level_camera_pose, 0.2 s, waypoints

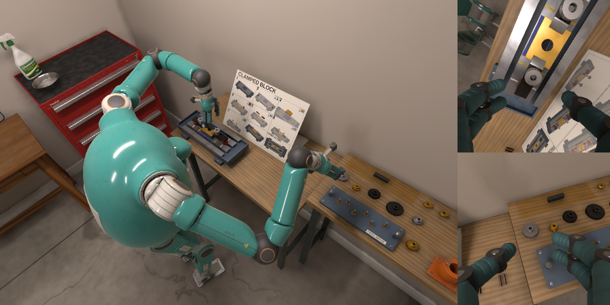R 279 836 579, 61 72 34, 49 0 -87, 41, tips 0 -30 145, 12 29 146, -12 29 147. L -167 877 904, 6 100 2, 34 -4 94, 65, tips 0 42 145, 12 -41 147, -12 -40 147. Base. Camera 1066, -9 78 62, 99 11 0
R570709395561572534549500413041t500500500i500500500m500500500 L458719476506600502534496594065t500500500i500500500m500500500 B500500500

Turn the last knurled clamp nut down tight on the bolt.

R570709395560572535549500413043t500499500i500499500m500501500 L457716475513599504508494600069t500502500i500498500m500498500
